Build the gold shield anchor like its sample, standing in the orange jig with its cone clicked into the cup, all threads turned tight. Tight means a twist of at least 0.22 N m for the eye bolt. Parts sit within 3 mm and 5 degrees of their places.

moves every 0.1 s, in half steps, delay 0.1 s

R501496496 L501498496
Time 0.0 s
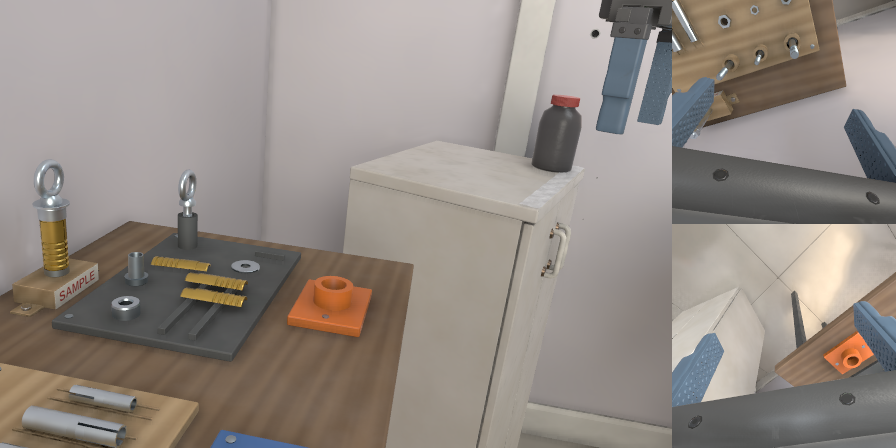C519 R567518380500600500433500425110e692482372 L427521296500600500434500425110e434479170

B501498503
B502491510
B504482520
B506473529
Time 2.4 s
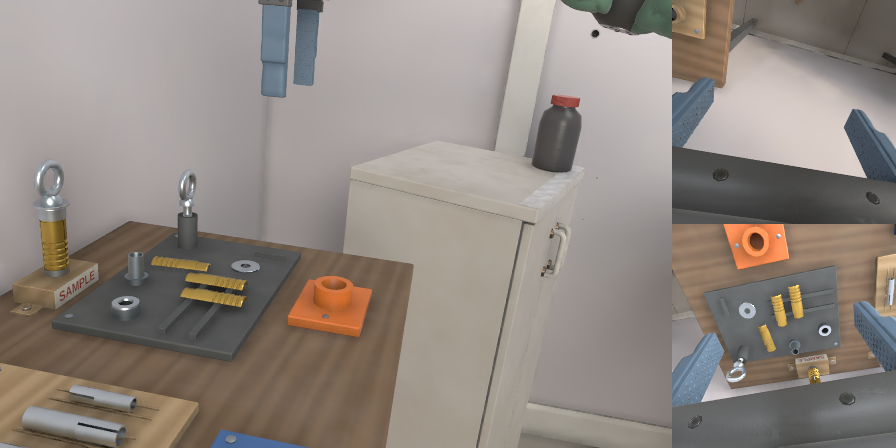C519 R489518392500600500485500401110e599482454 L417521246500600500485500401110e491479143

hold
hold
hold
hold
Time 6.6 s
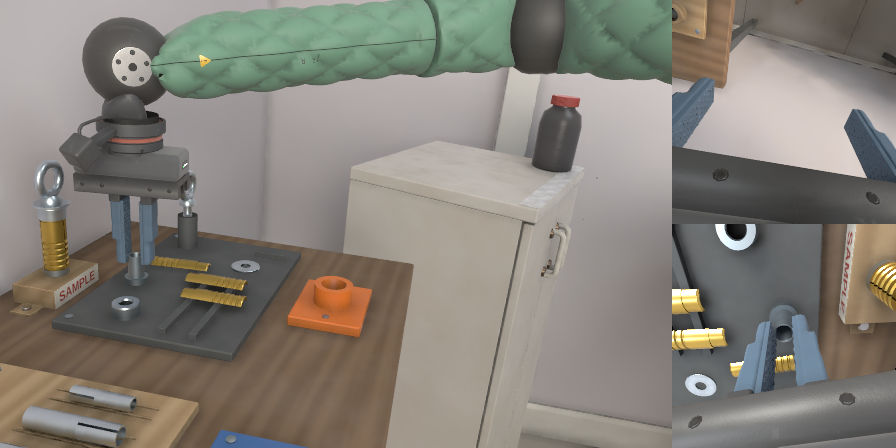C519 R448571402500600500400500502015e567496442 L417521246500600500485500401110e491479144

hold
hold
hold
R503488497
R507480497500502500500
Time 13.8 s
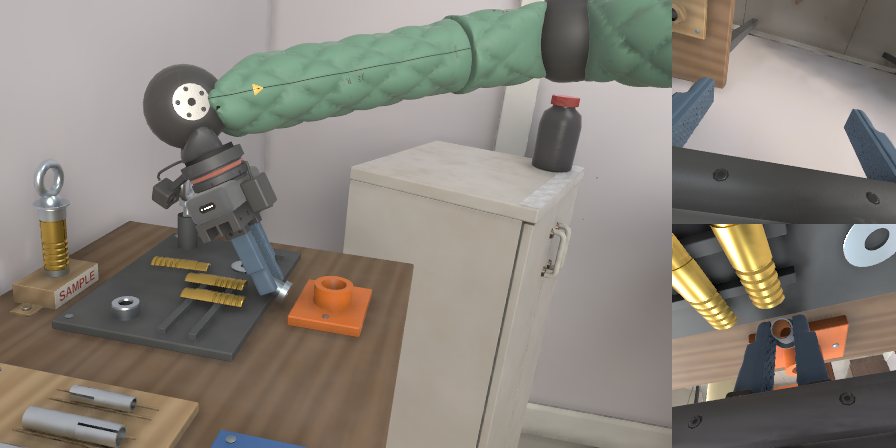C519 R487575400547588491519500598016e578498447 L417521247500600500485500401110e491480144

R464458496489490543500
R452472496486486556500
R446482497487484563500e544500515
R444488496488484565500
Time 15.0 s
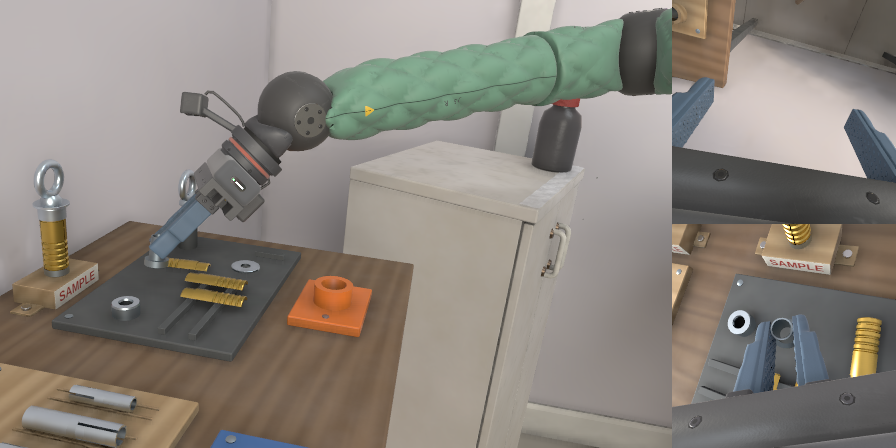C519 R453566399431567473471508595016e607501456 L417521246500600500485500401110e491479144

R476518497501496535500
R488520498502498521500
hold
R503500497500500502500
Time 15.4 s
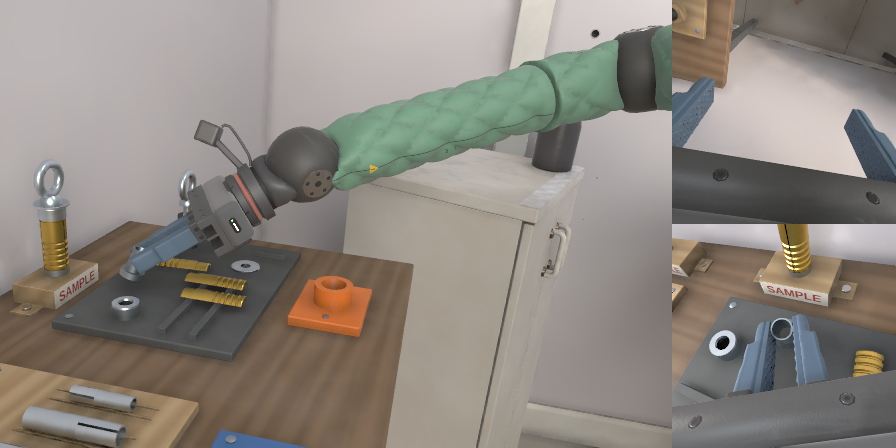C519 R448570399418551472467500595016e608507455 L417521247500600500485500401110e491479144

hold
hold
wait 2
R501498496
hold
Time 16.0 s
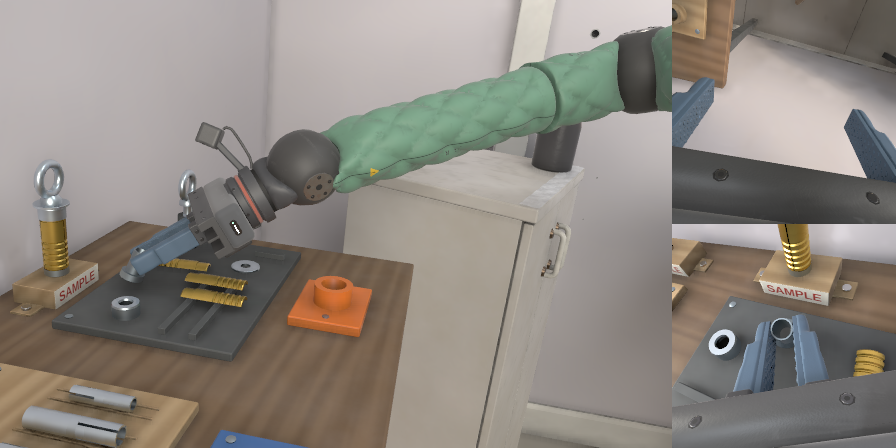C519 R448570399418550472467500595016e608507455 L417521246500600500485500401110e491479144

R503498497
hold
hold
hold
R500496498505500487500
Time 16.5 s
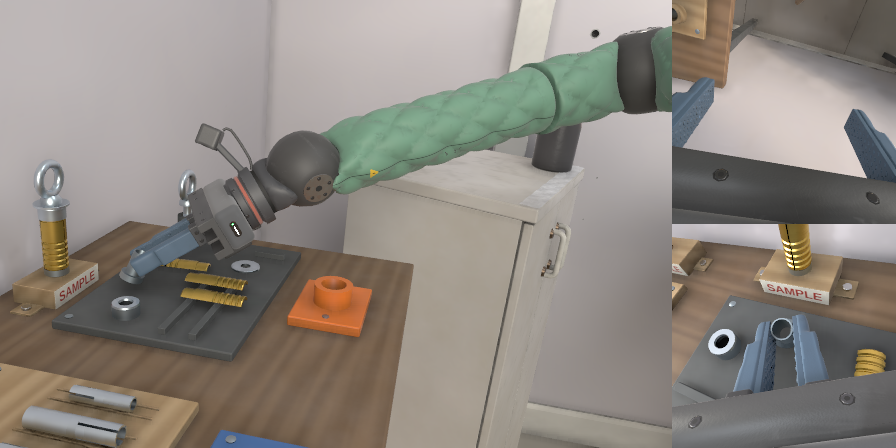C519 R448570399418550472467500595016e608507455 L417521246500600500485500401110e491479144

R500498498510500473500
R501498496513500468500
R501500494513500468500e451484492
R501500496510500471500
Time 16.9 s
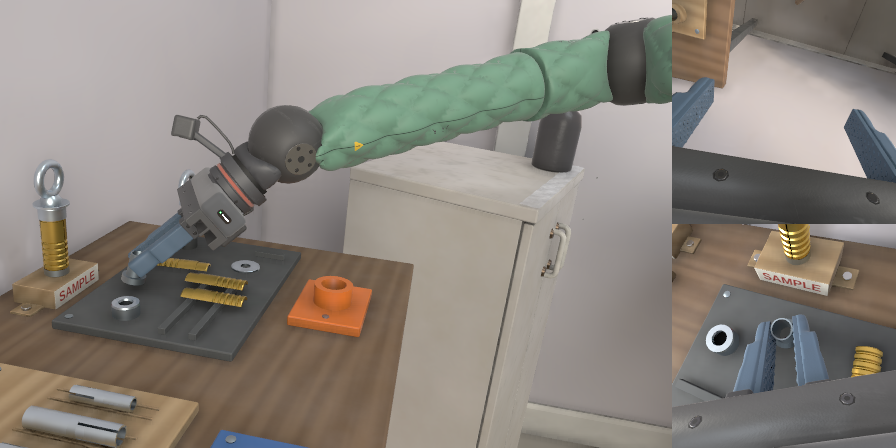C519 R448571399430567476467500594016e604504455 L417521246500600500485500401110e491479144

R500500498507500477500
R502504498505500485500
R502502498504500493500
R502500498
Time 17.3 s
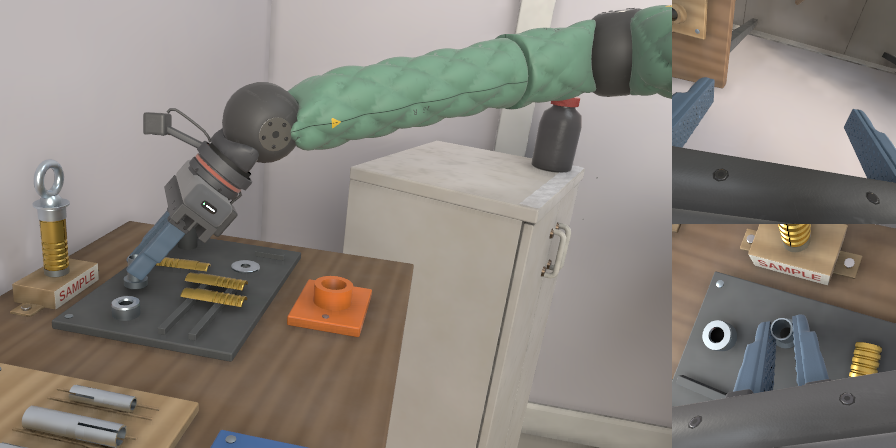C519 R448572399440578479467500594016e598502454 L417521247500600500485500401110e491480144

R502500498
hold
hold
R500496498
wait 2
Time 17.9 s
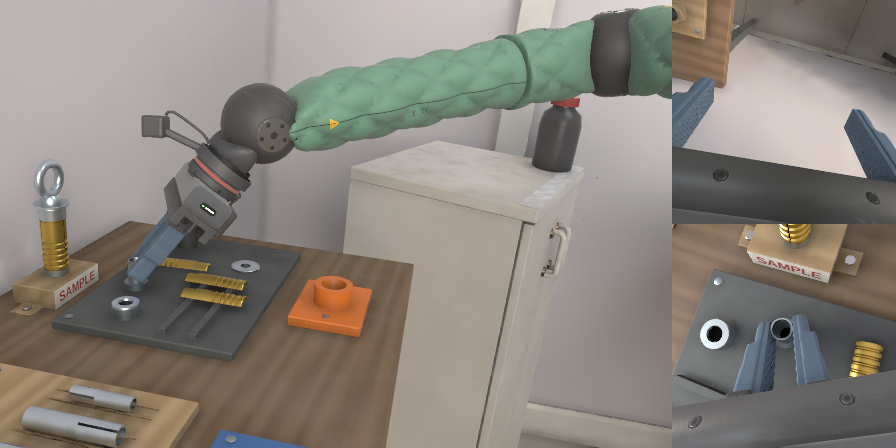C519 R448573399441578480467500594016e597502453 L417521246500600500485500401110e491480144

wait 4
R502494498500500500514
hold
hold
hold
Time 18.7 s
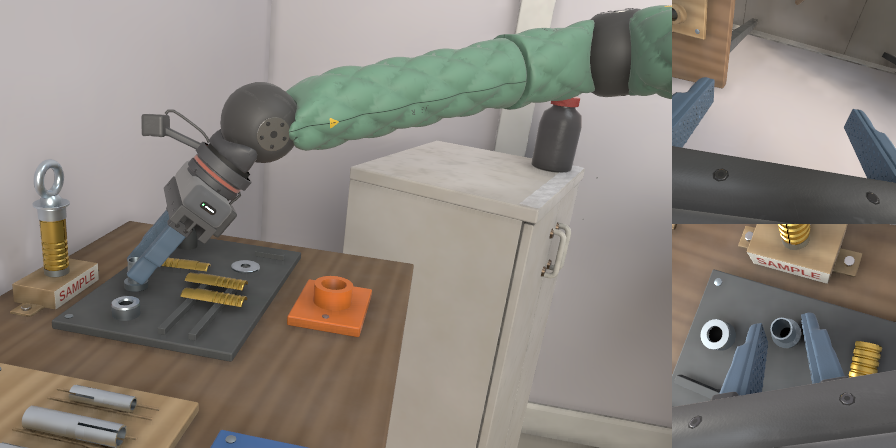C519 R448573399441578480467500594030e597502453 L417521246500600500485500401110e491480144

R502494498
R506490499
R514478501501502496500
R522466505498506489500
R520462504497518477504
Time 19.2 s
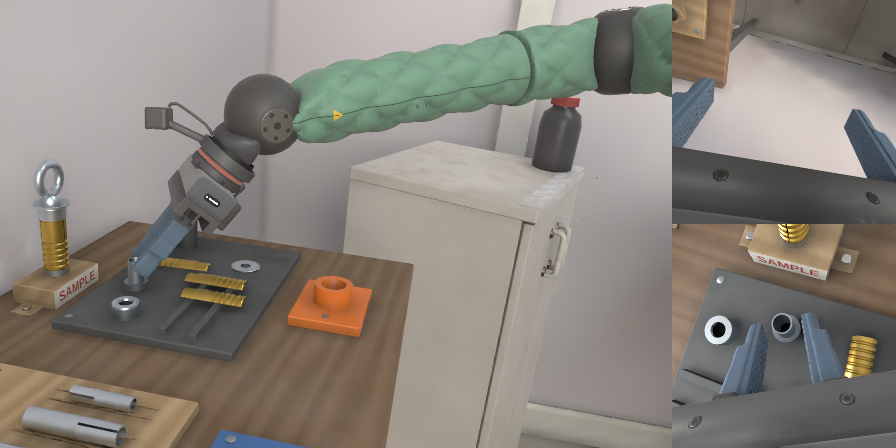C519 R449571399442579480468500595030e598501454 L417521247500600500485500401110e491480144

R508468502497532458500
R495478495497540446500
R490482492500544443500e384480461
R489486494505544446500e386476458
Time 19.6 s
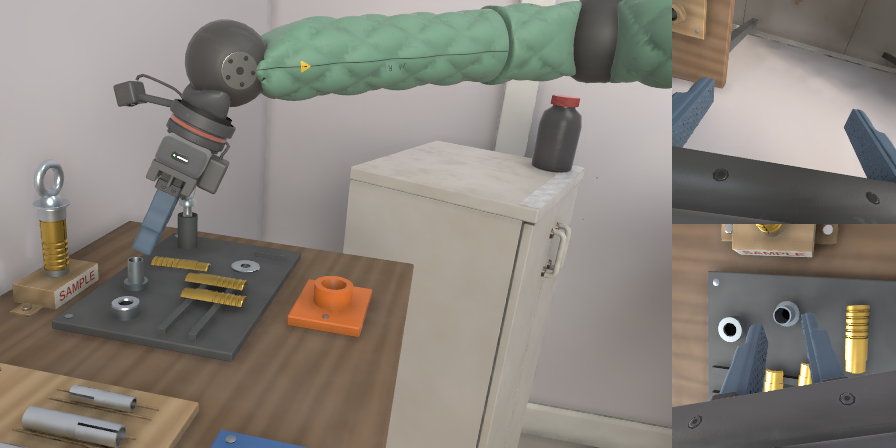C519 R451565400467594489494510599034e590498451 L417521246500600500485500401110e491480144

R491486494508542453500
R495492495508534463500
R497496495507522477500
R500502498505510487500
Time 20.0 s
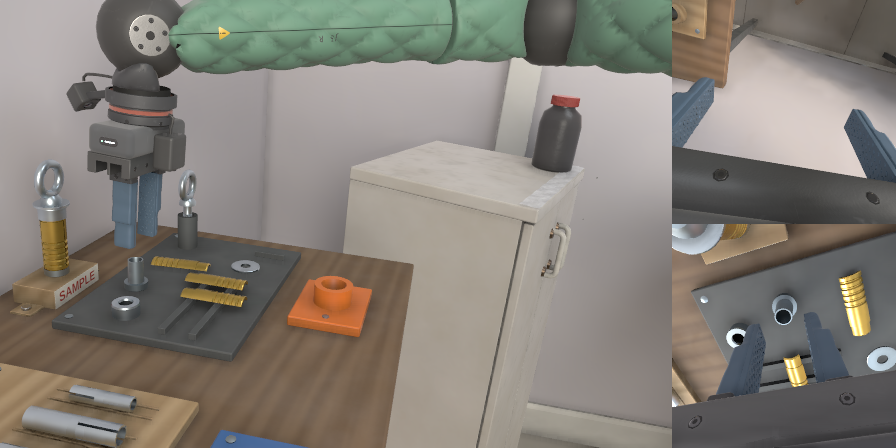C519 R449563399494600498522503597034e571493444 L417521247500600500485500401110e491480144

hold
hold
hold
R501510496
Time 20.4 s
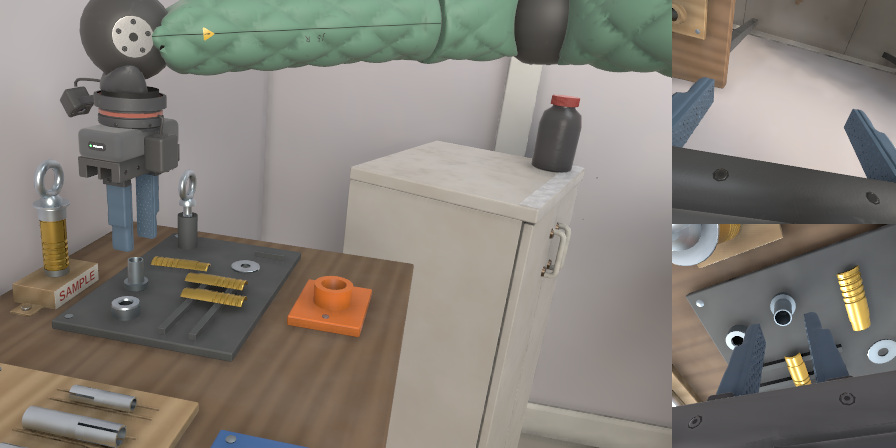C519 R449564399500600500526500596034e568493442 L417521246500600500485500401110e491480144

R501522496
R500524498500502500500
R500522500
R502514498
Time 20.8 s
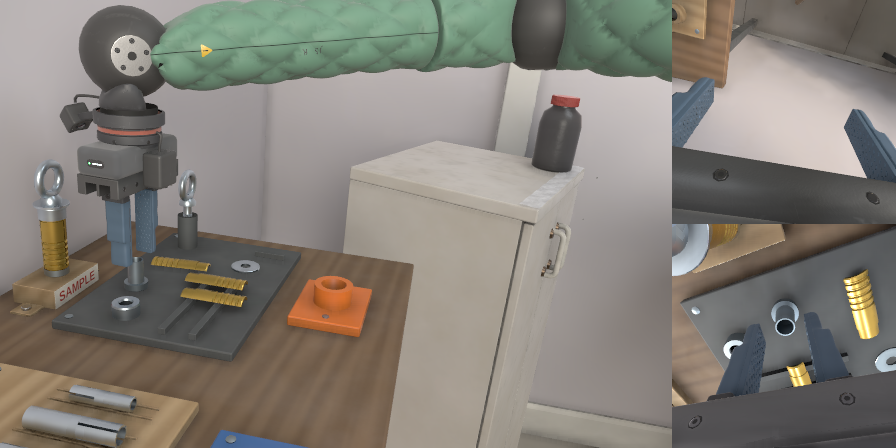C519 R448569399500600500527500596034e567495442 L417521246500600500485500401110e491480144

R502504498
R502498498
R502498498502500500466
hold
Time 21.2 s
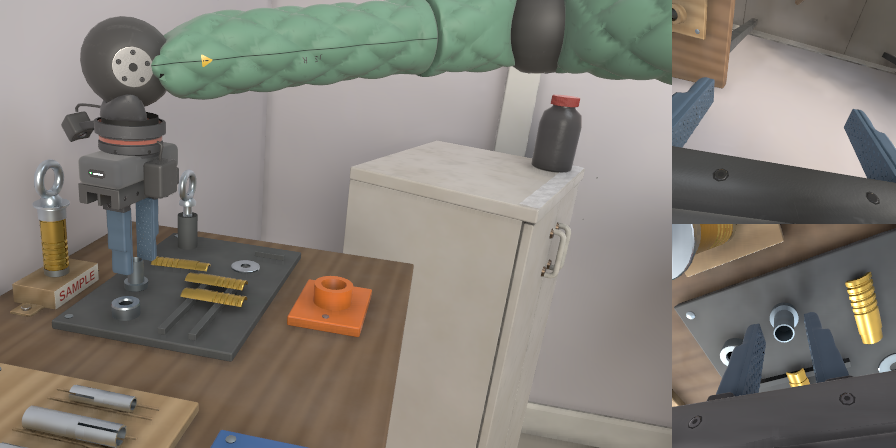C519 R449571399500600500527500596034e567496442 L417521246500600500485500401110e491480144

hold
hold
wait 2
R500490498
R505484497
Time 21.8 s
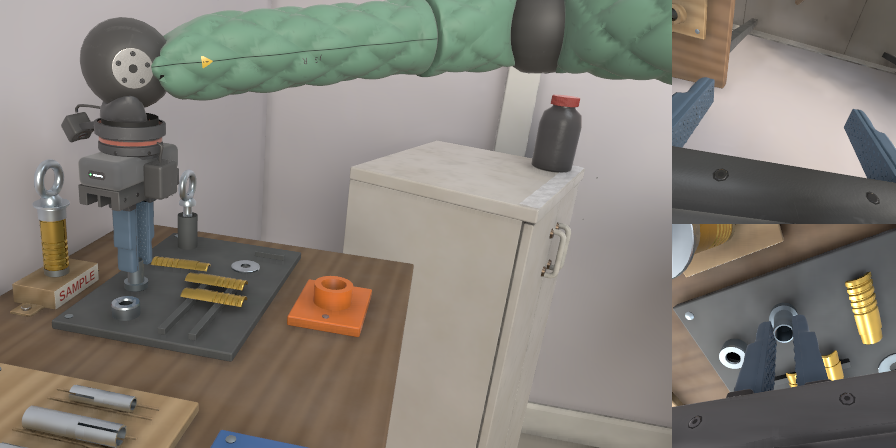C519 R449571399500600501527499596015e567496442 L417521246500600500485500401110e491480144

R521474496
R541466498500498500500
R576468498500494500500
R605476498500494500500e569494531
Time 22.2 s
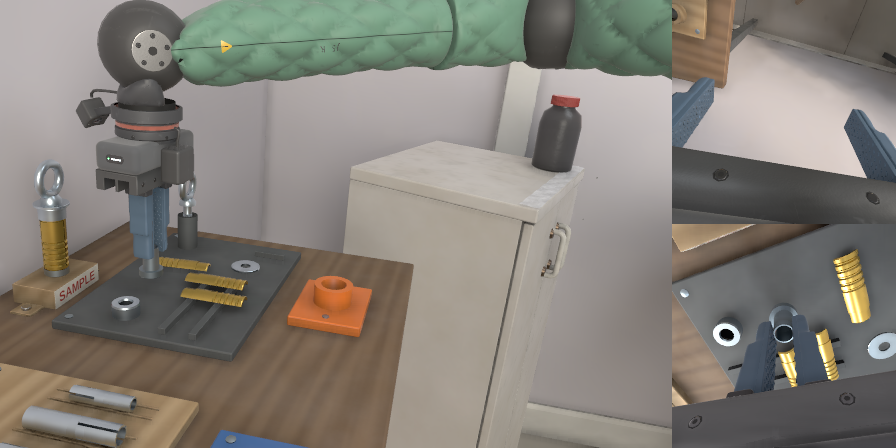C519 R455566399500600501526499597015e571494444 L417521247500600500485500401110e491480144

R619482497500494500500e583492534
R624486495500492500500
R622492495500492498500
R615494496498494498500
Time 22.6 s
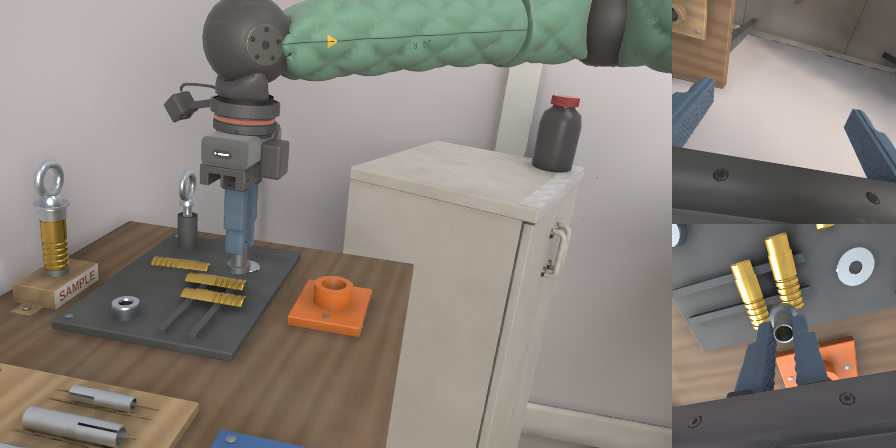C519 R481563398499600501521499598015e592492452 L418521246500600500485500401110e491479144

R607498496498494498500
R590500499500494498500
R562502499500496498500
R535504497
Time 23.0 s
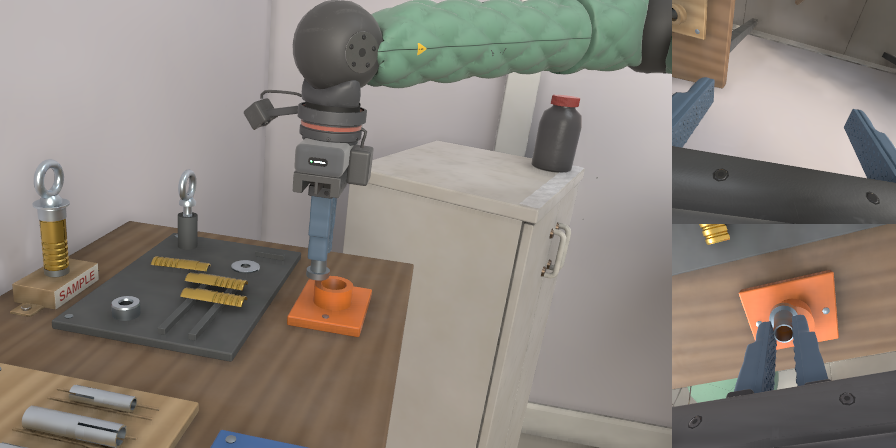C519 R502563398500600501516499599015e611493457 L418521246500600500485500401110e491479144

R515502497
hold
R502498498
hold
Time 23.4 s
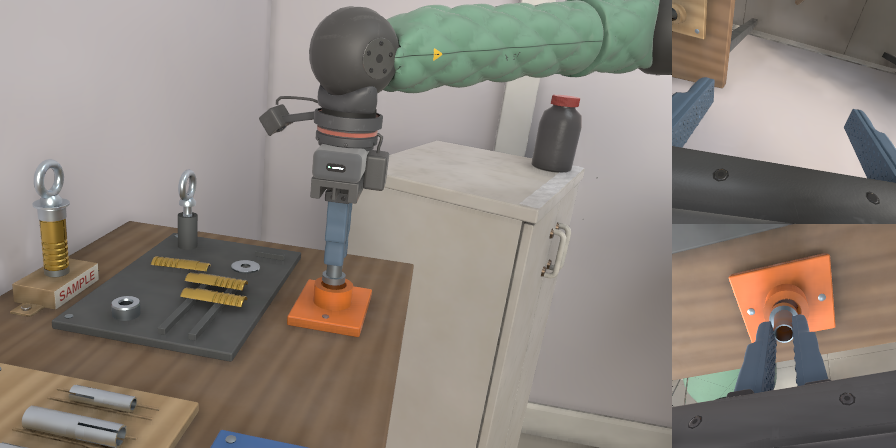C519 R504564398500600501516499599015e615494457 L417521246500600500485500401110e491480144

hold
hold
R502500498
R504506501
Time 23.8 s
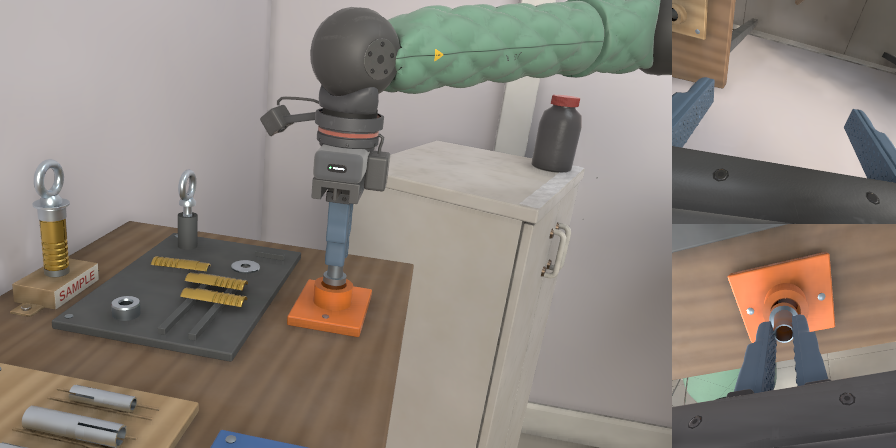C519 R505564398500600501516499599015e616494457 L417521247500600500485500401110e491479144

R504510501500502500500
R502512498
R503516497
R503518497e482500498
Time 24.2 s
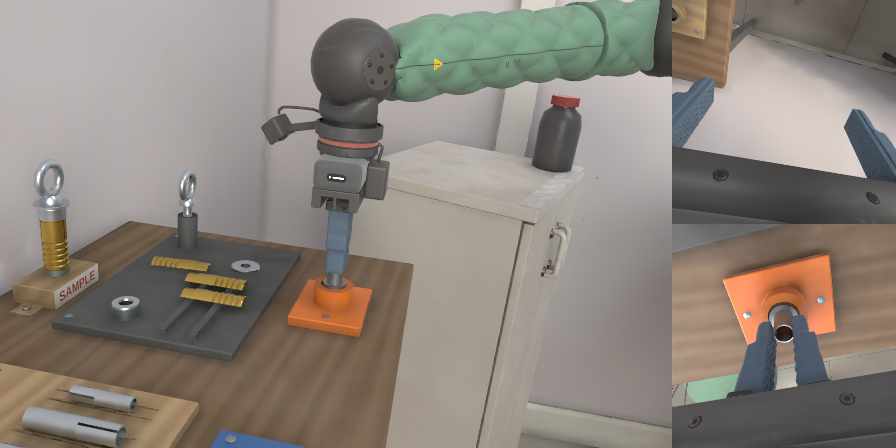C519 R505567399500600501517499599016e616494457 L417521246500600500485500401110e491479144

R500516498
R500514498
R500516498
R502520498
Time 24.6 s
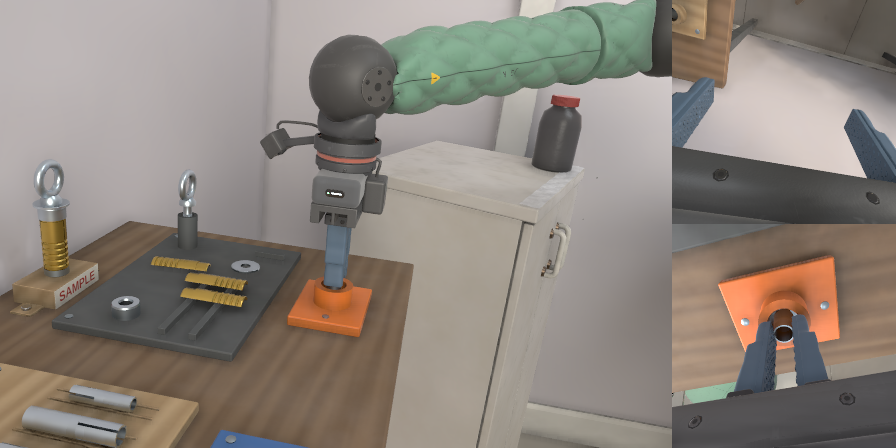C519 R505570399500600501517499599015e615494457 L418521246500600500485500401110e491479144

R502524498
R502528498
hold
hold
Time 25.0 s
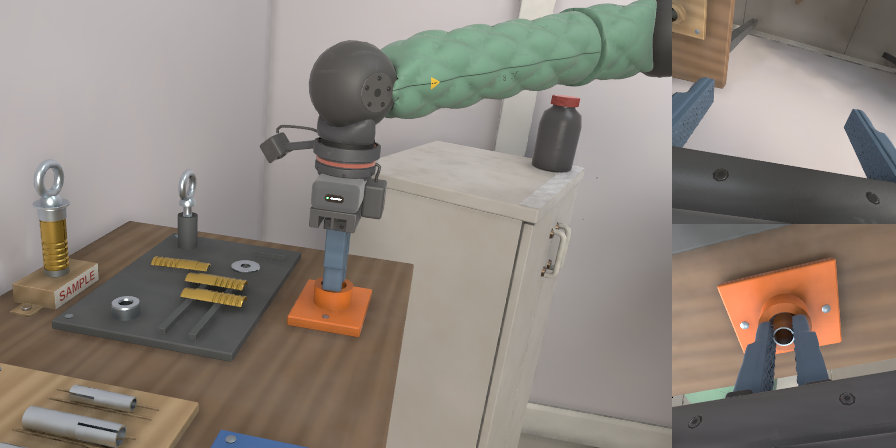C519 R505572399500600501517499599016e615495457 L417521246500600500485500401110e491480144

hold
R502512498
R503504497500500500500
R501500496
R501496496
R501494496
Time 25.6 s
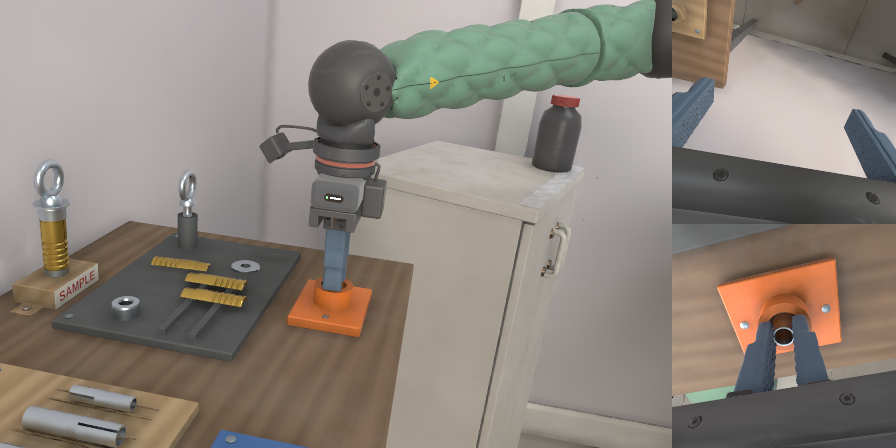C519 R505571399500600501517499599016e615495457 L417521247500600500485500401110e491480144

hold
hold
R501494496500500502516
hold
hold
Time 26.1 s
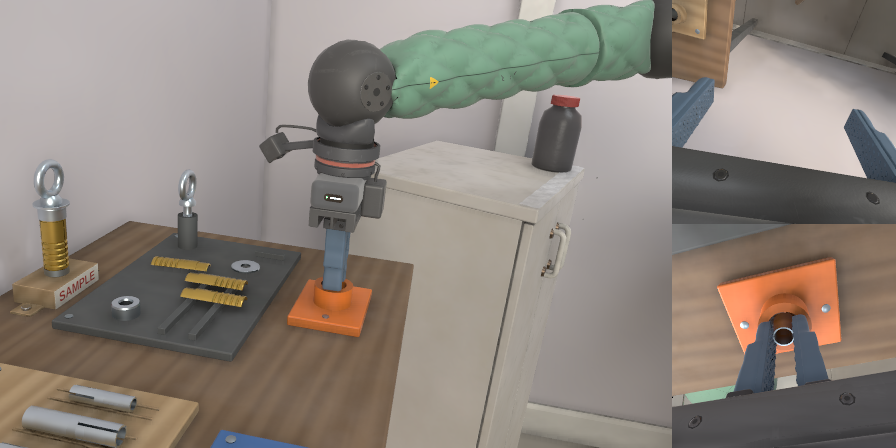C519 R505571399500600501517499598017e615495457 L417521247500600500485500401110e491479144

hold
R502494498
R502490500
R496482499500500498500
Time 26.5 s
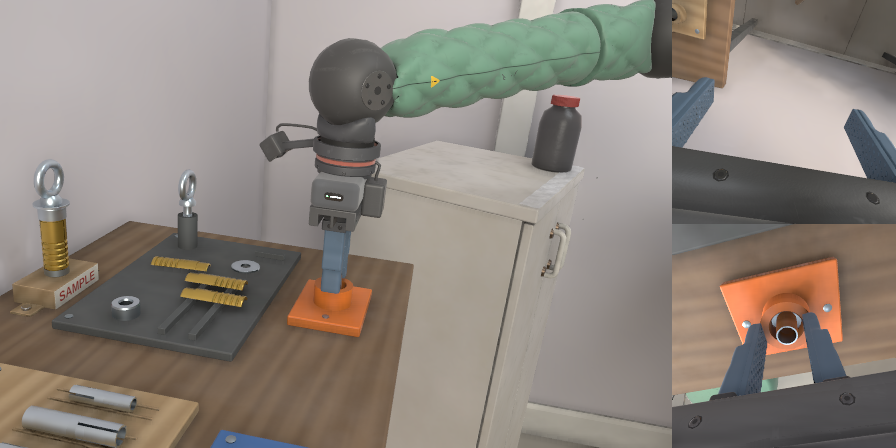C519 R505571398500600501517499599032e615495457 L417521246500600500485500401110e491479144

R489470496499500494500
R465470491497500485496
R432482484495500474500e378492478
R410494479495502466500
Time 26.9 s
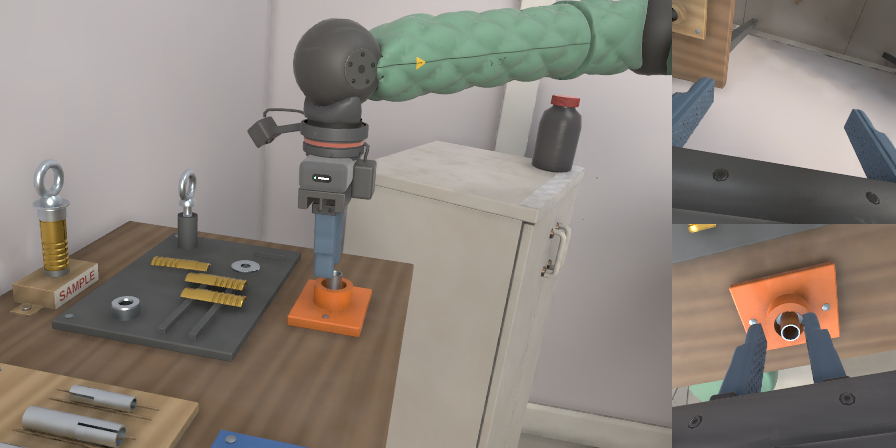C519 R501566398506600499517500599032e609494456 L418521246500600500485500401110e491479144

R402500479493502464500
R414504482494502468500
R428506483496502472500
R450508487496500479500
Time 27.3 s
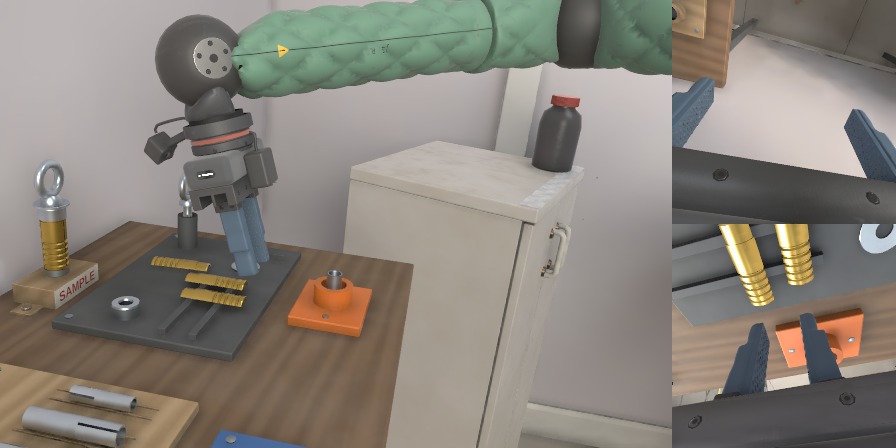C519 R480567394531595494519500598028e579494448 L417521247500600500485500401110e491480144

R467508491499500487500
R485506495
R497502497500500498500
hold
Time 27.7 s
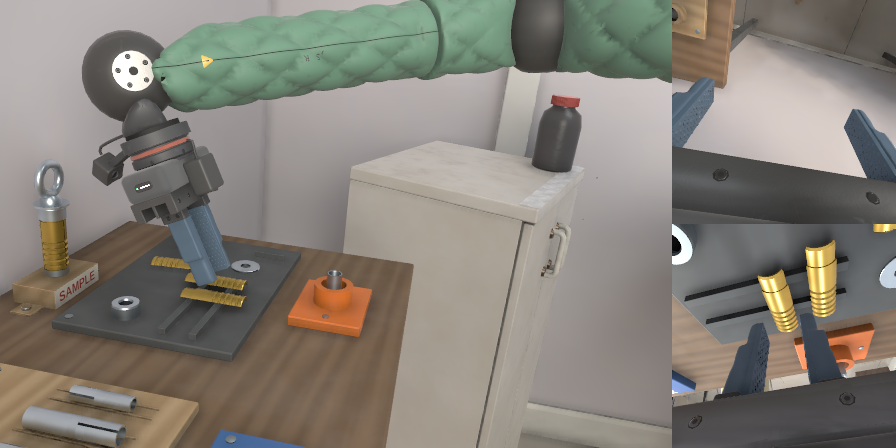C519 R472569392541591492519500598028e566496442 L417521247500600500485500401110e491479144

hold
hold
R502506498499500496500
R502514498498500489500
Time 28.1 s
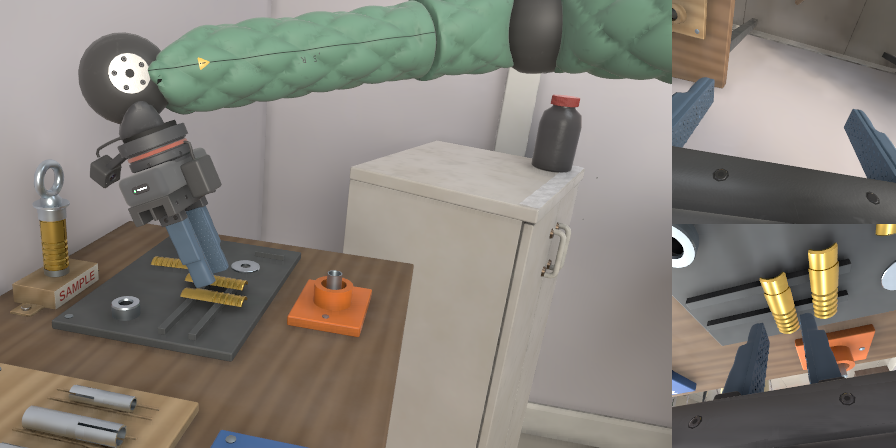C519 R472570392542590492519500598028e566496441 L417521246500600500485500401110e491479144

R502518498498500489500
R503516497498500491500
R504510499
R502504498
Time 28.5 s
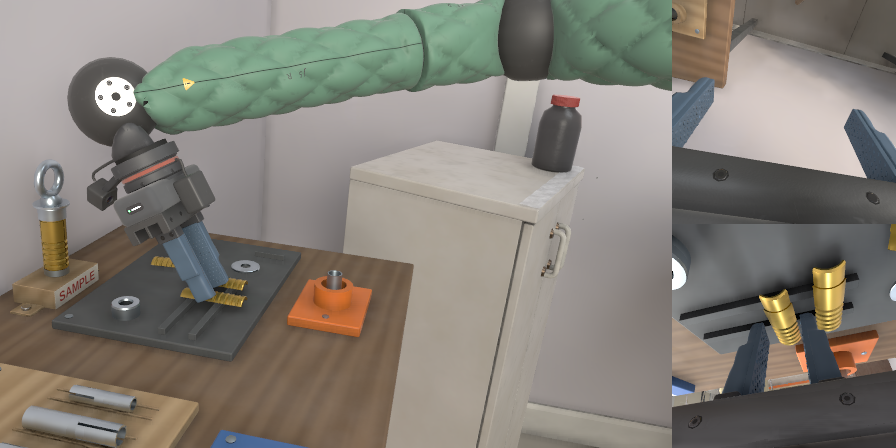C519 R472574392549587490519500598028e563498440 L417521247500600500485500401110e491479144

R502500498
hold
R502498498500500500489
hold
hold
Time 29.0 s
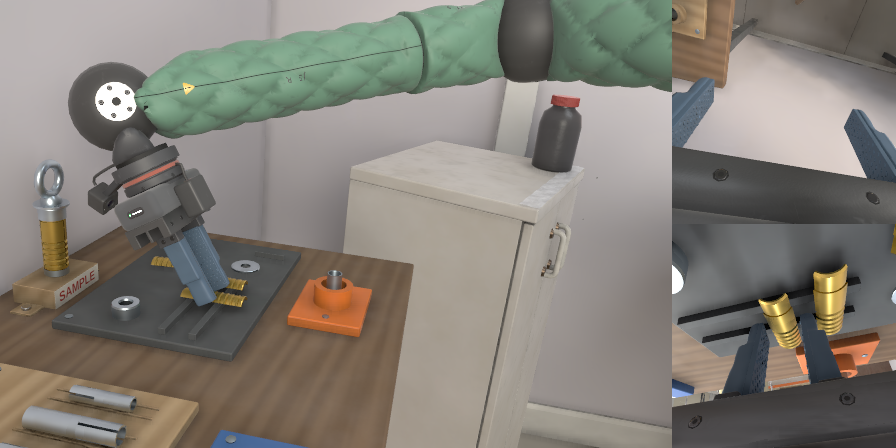C519 R472575392549587490519500598028e563499439 L417521246500600500485500401110e491479144

hold
hold
hold
R500492498500500500495
R502484498500500502500e489494494
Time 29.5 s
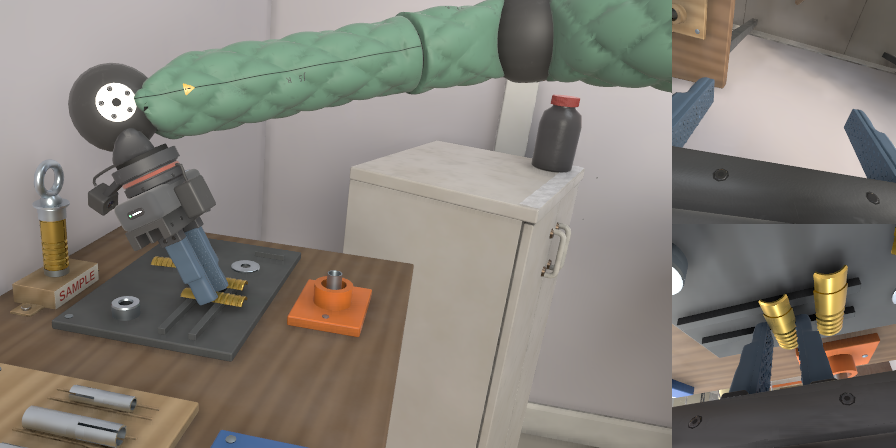C519 R472575392549587490519500598021e563499439 L417521246500600500485500401110e491479144

R510472500494496509500
R518460502486490519500
R531458507475482531500
R541462509467476542500
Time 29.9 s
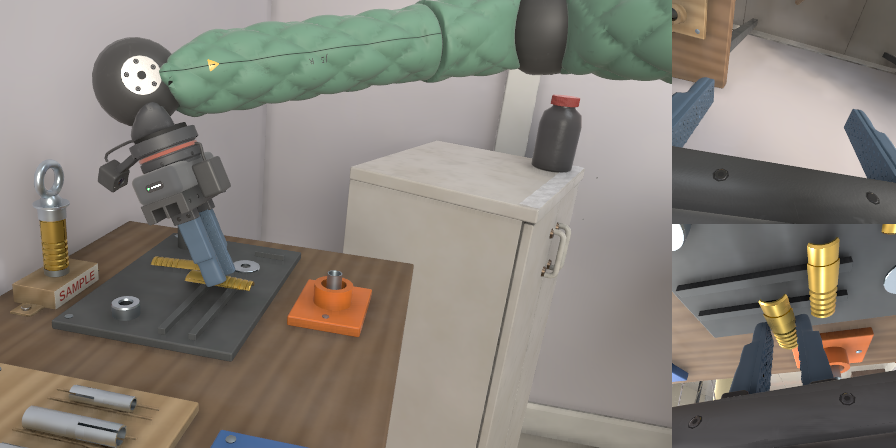C519 R474570393543590487515507599021e569496443 L417521247500600500485500401110e491479144

R547464510463474549500
R545466510466472554500
R543470507470472555500
R543472507472474555500
